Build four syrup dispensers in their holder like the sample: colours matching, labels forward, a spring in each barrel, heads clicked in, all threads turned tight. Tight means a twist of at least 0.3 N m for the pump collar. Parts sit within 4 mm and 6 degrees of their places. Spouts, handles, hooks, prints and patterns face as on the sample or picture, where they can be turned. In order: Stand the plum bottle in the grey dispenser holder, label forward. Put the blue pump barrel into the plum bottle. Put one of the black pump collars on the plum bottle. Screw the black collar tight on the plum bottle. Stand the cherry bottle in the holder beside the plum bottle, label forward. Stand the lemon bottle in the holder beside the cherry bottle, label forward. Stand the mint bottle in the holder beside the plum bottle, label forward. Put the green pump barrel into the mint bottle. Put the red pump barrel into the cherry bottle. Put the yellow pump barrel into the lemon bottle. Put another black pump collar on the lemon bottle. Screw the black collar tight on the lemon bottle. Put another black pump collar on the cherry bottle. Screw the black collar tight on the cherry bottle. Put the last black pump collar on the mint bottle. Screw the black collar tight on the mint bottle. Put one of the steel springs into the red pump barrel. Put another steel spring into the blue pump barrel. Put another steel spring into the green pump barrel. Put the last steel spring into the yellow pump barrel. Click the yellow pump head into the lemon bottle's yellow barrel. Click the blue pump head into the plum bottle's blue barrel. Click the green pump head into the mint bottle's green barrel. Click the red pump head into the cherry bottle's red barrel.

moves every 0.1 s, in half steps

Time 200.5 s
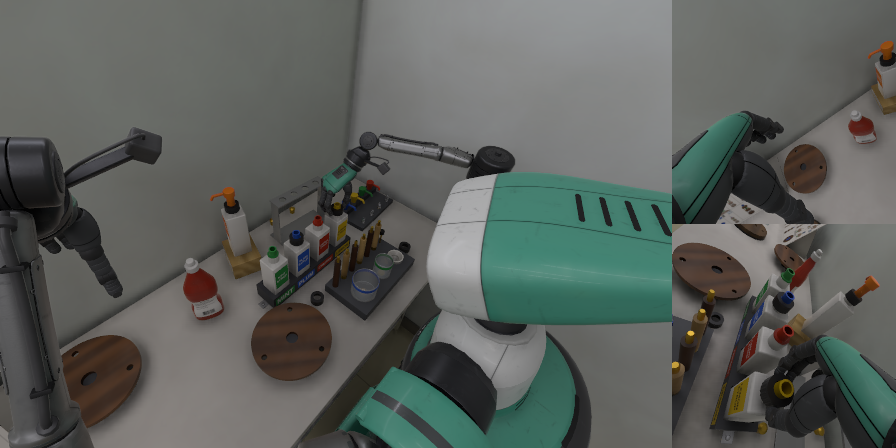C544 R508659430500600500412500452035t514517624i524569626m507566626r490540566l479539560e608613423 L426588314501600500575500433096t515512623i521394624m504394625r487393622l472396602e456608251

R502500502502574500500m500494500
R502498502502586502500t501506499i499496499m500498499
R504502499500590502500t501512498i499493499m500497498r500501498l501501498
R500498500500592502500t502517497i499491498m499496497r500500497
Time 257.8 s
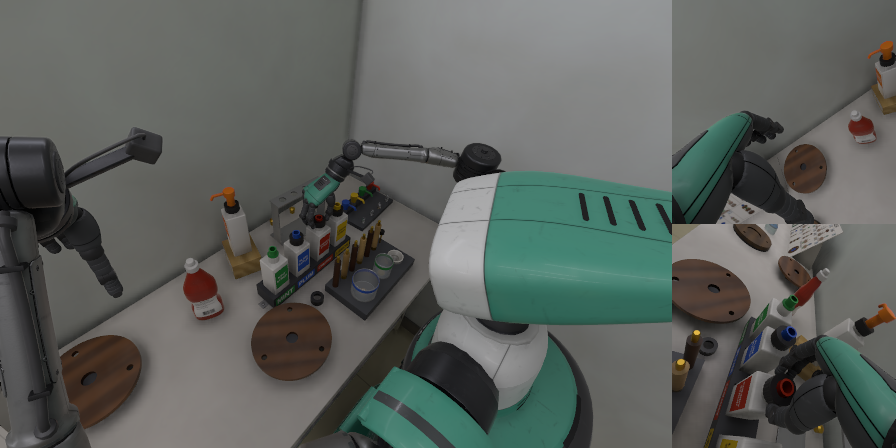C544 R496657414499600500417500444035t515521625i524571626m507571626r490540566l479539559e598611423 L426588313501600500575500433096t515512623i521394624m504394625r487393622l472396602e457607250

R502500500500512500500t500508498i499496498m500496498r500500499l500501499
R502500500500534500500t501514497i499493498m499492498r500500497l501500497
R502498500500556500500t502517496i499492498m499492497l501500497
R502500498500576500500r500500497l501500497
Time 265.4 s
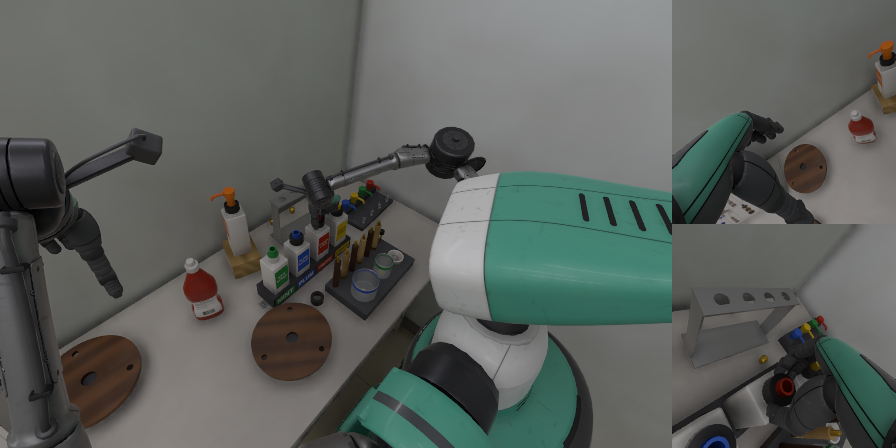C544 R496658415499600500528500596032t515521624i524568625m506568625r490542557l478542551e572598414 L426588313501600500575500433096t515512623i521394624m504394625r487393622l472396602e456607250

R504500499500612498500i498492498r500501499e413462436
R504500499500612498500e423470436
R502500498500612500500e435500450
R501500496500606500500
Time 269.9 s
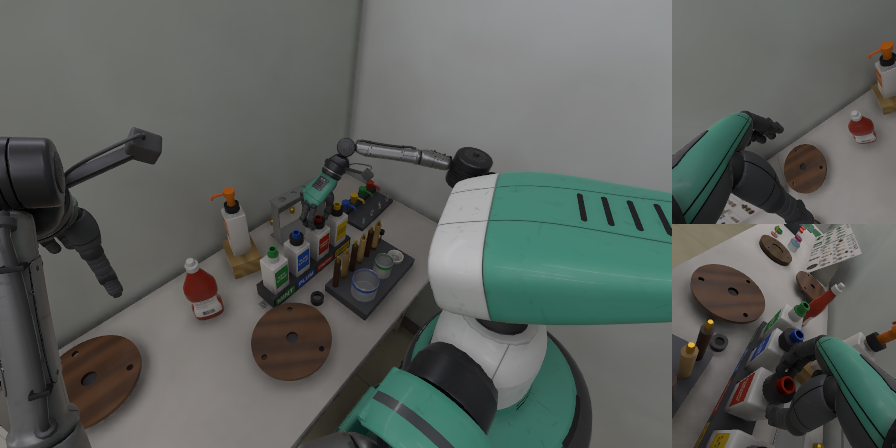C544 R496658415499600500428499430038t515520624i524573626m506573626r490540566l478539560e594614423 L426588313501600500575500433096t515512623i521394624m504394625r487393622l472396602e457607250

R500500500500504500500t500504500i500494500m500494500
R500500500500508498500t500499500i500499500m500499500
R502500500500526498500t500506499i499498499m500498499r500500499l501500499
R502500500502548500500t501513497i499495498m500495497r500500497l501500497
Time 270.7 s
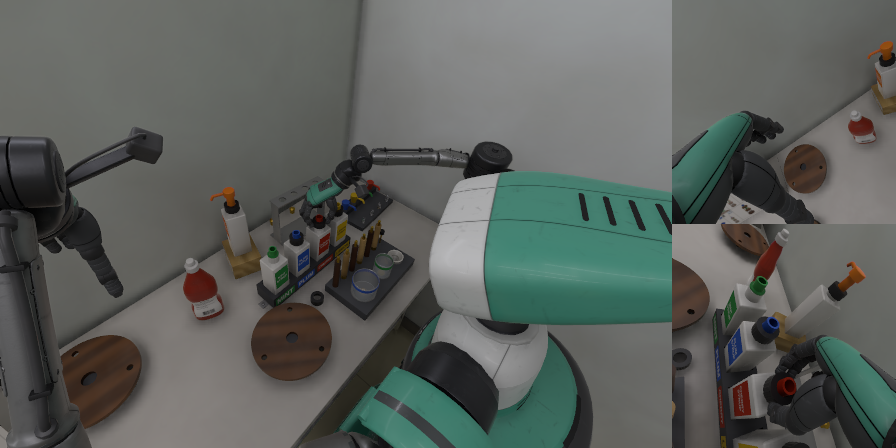C544 R497659415500600501401500490032t514523624i524570625m506570625r490540562l479540556e605609422 L426588313501600500575500433096t515512623i521394624m504394625r487393622l472396602e457607250

R499500496500594500500r500500497l501501498
R500500498500596500500r500500497l500501498e474468495
R500500498502600500500
R500498498502604500500r500501498l500500498
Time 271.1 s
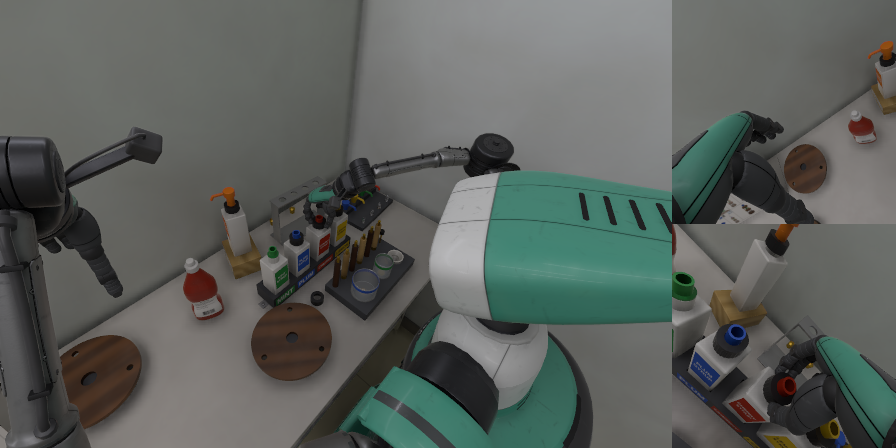C544 R497659414500600501417499556032t514523624i524570625m506570625r490540559l479541553e600603421 L426588313501600500575500433096t515512623i521394624m504394625r487393622l472396602e457607250

R498500498502606500500e415474485
R498500498502606500500
R498498498502606498500r499501499l500501499
R498498498500606498500e404494469
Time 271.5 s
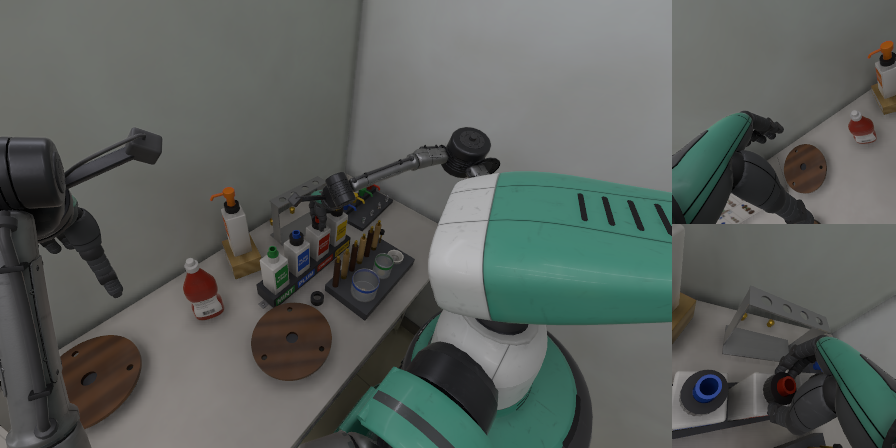C544 R496659414499600501478499598032t514523624i524570626m506570625r490541557l479541552e582600418 L426588313501600500575500433096t515512623i521394624m504394625r487393622l472396602e457607250

R498498498500606498500e404494461
R499500496502606498500t503515497r500501499e410474449 Le499500496
R499500496502604498500e417456435 Le497504507
R498498500502604500500e425466436
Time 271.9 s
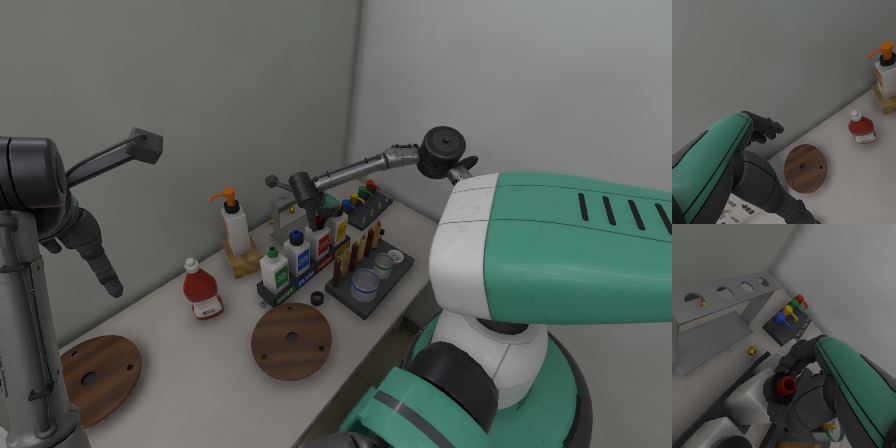C544 R496659413501600501552499585032t515523624i524570626m506570625r490542556l478541551e563595408 L426588313501600500575500433096t515512623i521394624m504394625r487393622l472396602e456607250

R496496503502604500500
R496498503500604500500e446532468
R500500500500592500500e460530476
R500498502500570500500e471514477
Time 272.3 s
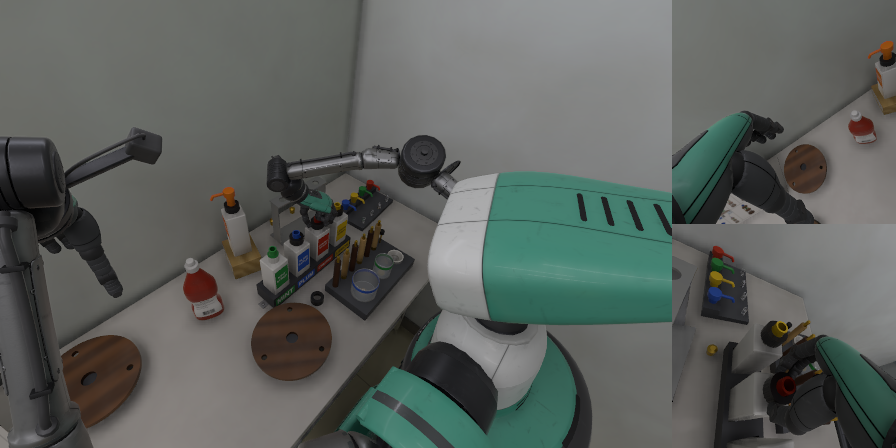C544 R495659414501600500596499528032t515523624i524570626m506570625r490542556l478541551e552598400 L426588314501600500575500433096t515512623i521394624m504394625r487393622l472396602e456607251

R500498500500552500500t502512498m501493498r500501499e476496474
R500498500502538502500t502510498i499494498m501494498e481478467 Le500498498
hold
R500498502500506500500m500495498
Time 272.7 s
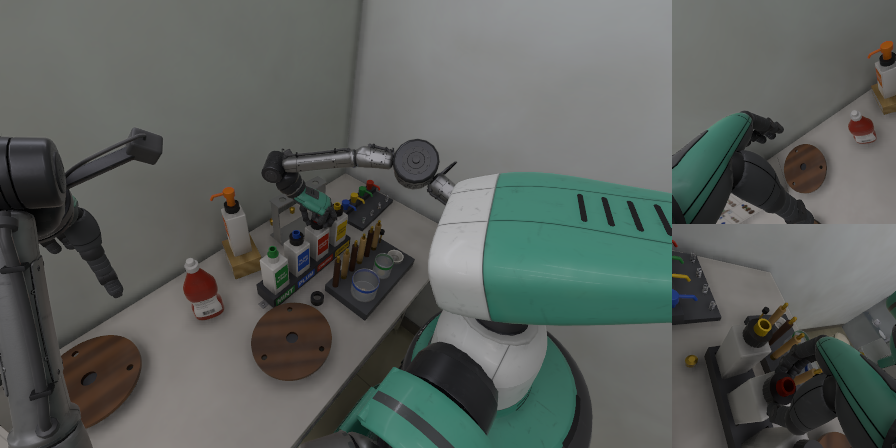C544 R495659414501600501600499500032t515522624i524570625m507570625r490543556l478541551e548596395 L426588313501600500575500433096t515512623i521394624m504394625r487393622l472396602e456607251

hold
Rt503512498i499494499m500494498
Rt503511498
R502498498500498500500t501506499i499497499m500497499
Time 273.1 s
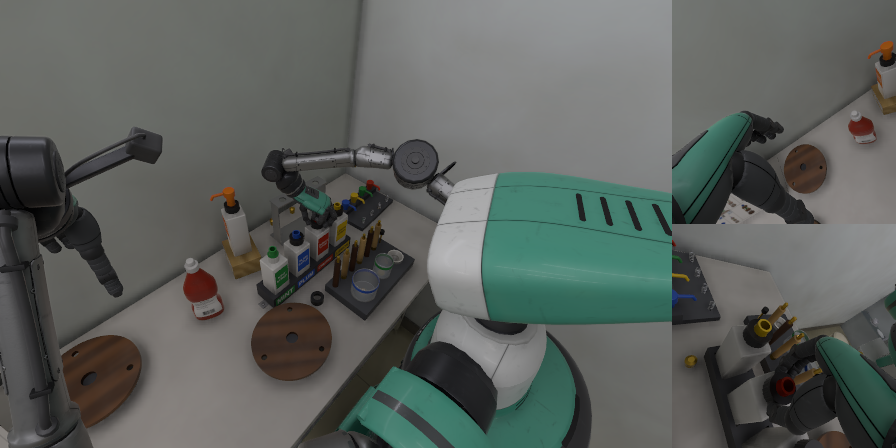C544 R495659414501600500600499500033t515522624i524570625m507570625r490543556l478541551e548596395 L426588314501600500575500433096t515512623i521394624m504394625r487393622l472396602e456607251

R502498500500494500500t500501500i500499500m500499500
R500498500500482500500t499499500i500501500m500501500
R500498500500460500500t499499500i500501500m500502500e511474496
R502498500500436500500t500498500i500502500m500502500
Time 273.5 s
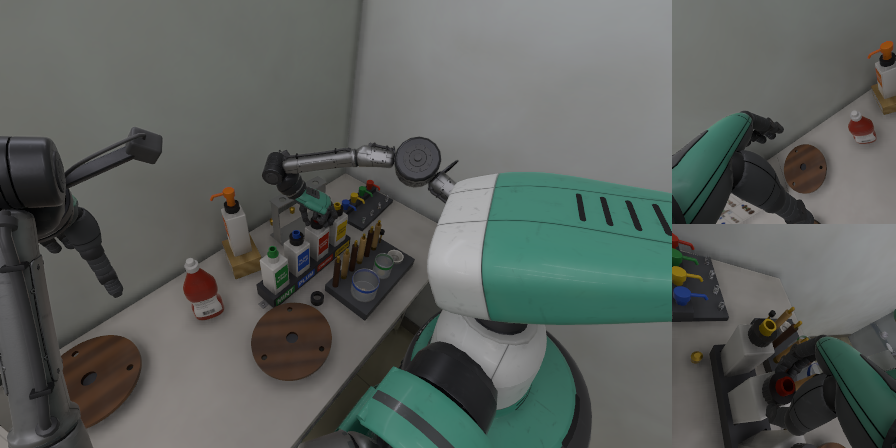C544 R495659414501600500599499515036t515521624i524572625m507571625r490543556l478541551e549593395 L426588314501600500575500433096t515512623i521394624m504394625r487393622l472396602e456607251

R504498499500416500500t500498500i500502500m500503500e533460514
R502500500498404500500t500496500i500505500m500505500r500498502l500499502
R500500502498398500500r500499503l501497503e561476540
R500500502500396502500r500500505l501498505
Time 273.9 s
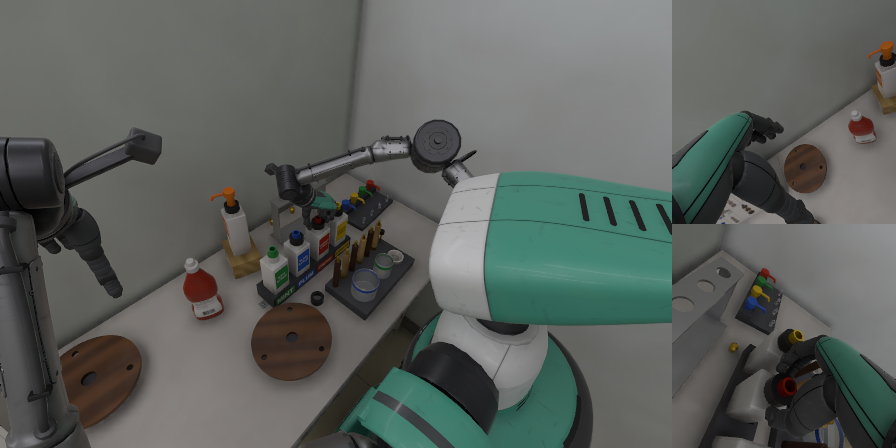C544 R495659414500600500568500573044t515517624i524576625m507576625r490541558l478540553e558586399 L426588313501600500575500433096t515512623i521394624m504394625r487393622l472396602e456607250

R500500502500398502500r500499506
R502498500500398500500r500499503
R502498500498398500500r500500502l500500502e581484534
R502500500498398500500r500500502
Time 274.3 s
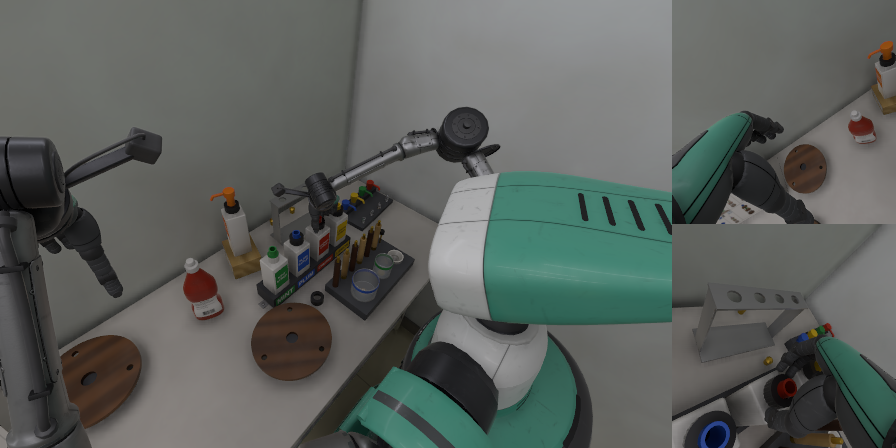C544 R495659414499600500499500600046t515516624i524577625m507577625r490541562l479539557e574582407 L426588313501600500575500433096t515512623i521394624m504394625r487393622l472396602e456607250

R502500500500398500500r500499503l500500502e589526547
R500502500500398500500r500500502
R500500502498398500500r500500502l500500502
R500500502498400500500e577538527
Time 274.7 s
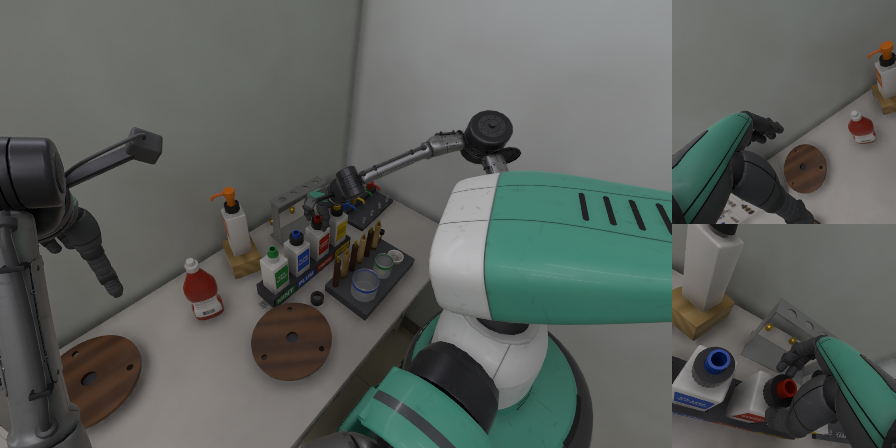C544 R495659414500600500431500572046t515516624i524577625m507577625r490541565l478539559e593588416 L426588314501600500575500433096t515512623i521394624m504394625r487393622l472396602e457607250

R500500502498404502500
R500500502498410502500
R501500504498414500500
R498502502500418500500e510560518
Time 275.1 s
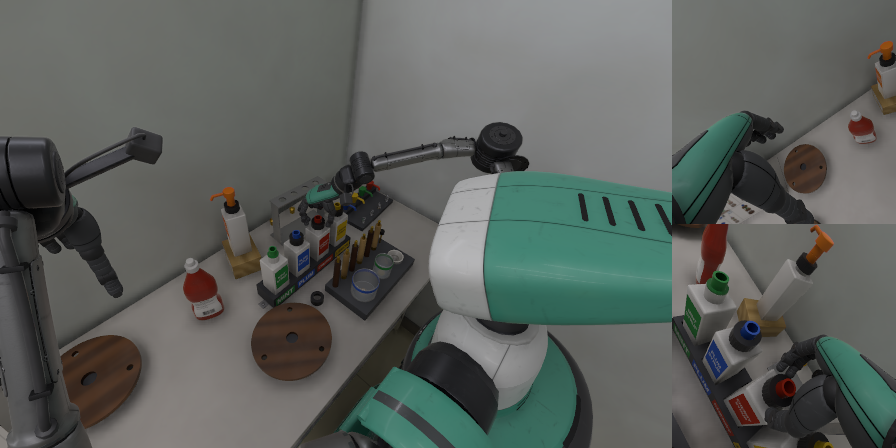C544 R495659414500600500401500513046t515516624i524577625m507577625r490540566l478539560e603597420 L426588313501600500575500433096t515512623i521394624m504394625r487393622l472396602e456607250

R498502502500414500500e494580520 Le502500500
R500502502498408500500
R500502502498408500500
R498496500498418502500
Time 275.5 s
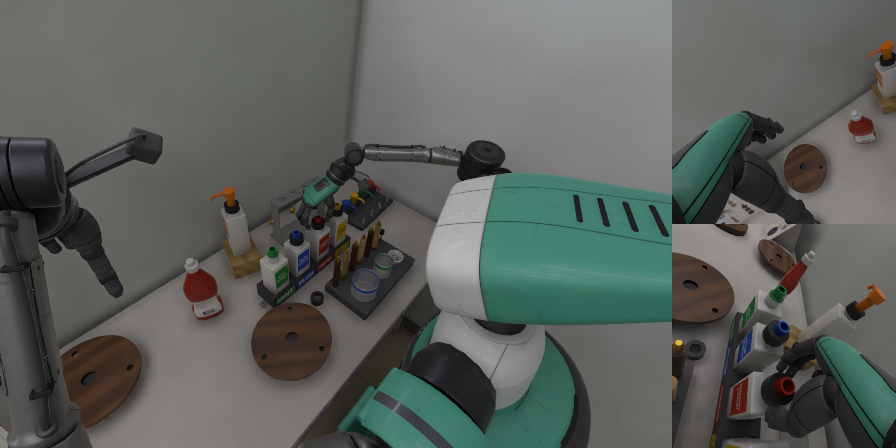C544 R495659415500600500413500451046t515516624i524577625m507577625r490540566l478539560e598610423 L426588314501600500575500433096t515512623i521394624m504394625r487393622l472396602e456607250

R500500498498440500500
R502500498500470500500
hold
hold
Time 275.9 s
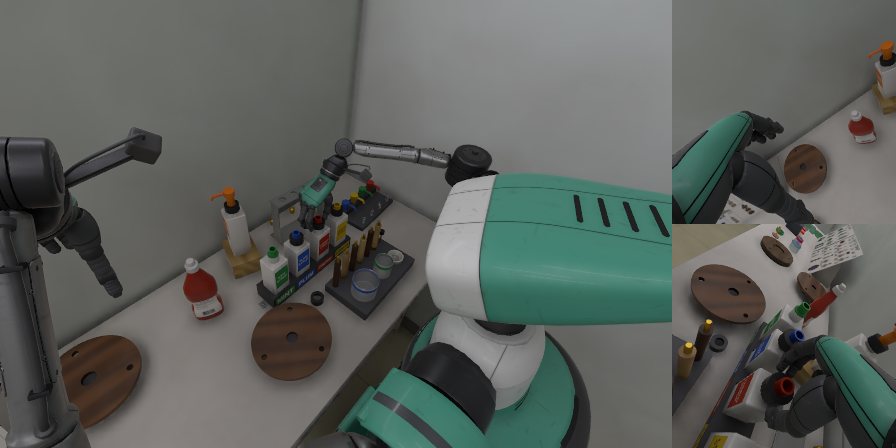C544 R495659414499600500430499429046t515516624i524577625m507577625r490540566l478539560e592613422 L426588313501600500575500433096t515512623i521394624m504394625r487393622l472396602e456607250

hold
Rt500505500i500495500m500495500
hold
Rt500505500i500495500m500495500
R500498500t500504500i500495500m500495500
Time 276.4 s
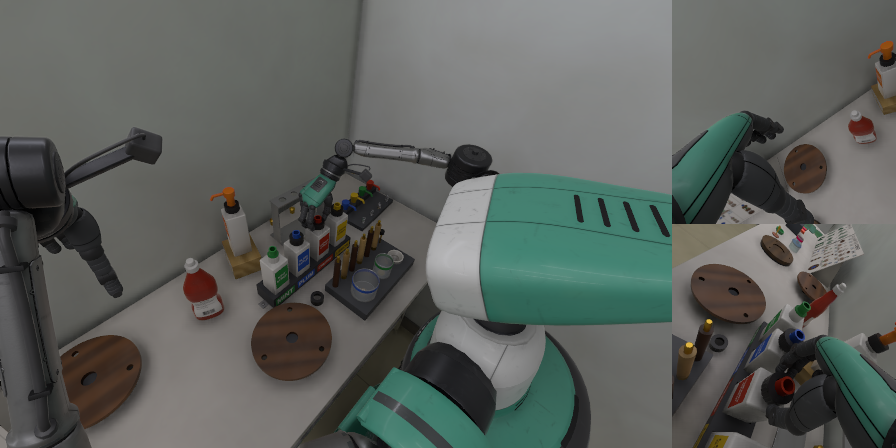C544 R495659414499600500429500429037t515520624i524573625m507572625r490540566l478539560e592613422 L426588313501600500575500433096t515512623i521394624m504394625r487393622l472396602e456607250

Rt500499500i500495500m500495500
Rt500499500i499500500m500495500
Rt500504499i499498499m500499499
Rt501514498i499495499m500497499r500500498l501500498
